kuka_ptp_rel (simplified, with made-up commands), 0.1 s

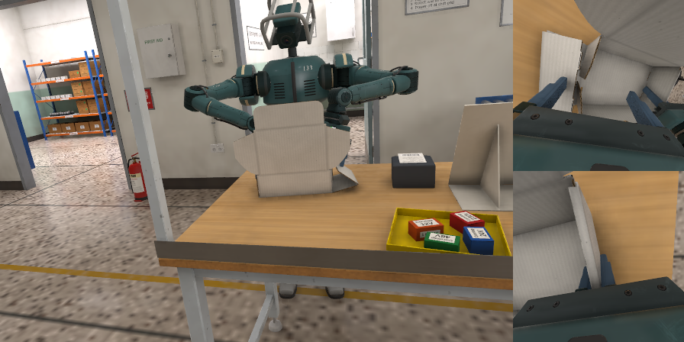R joints 88 32 -109 98 -116 63 -106, 523 -126 21, 36 1 -93, 3 -100 1, 9. L joints 83 38 -89 97 -98 65 -117, 522 93 93, 22 -30 -93, 3 -95 31, 110. Torso joints 348. Base. Camera 1680 51 414, -95 -15 -28, -13 99 -11

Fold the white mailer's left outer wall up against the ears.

R: GRIP(0.0)
L: PTP_REL {A1 -2.14, A2 2.11, A3 1.44, A4 1.96, A5 -1.37, A6 -5.28, A7 2.01}
L: GRIP(103.7)
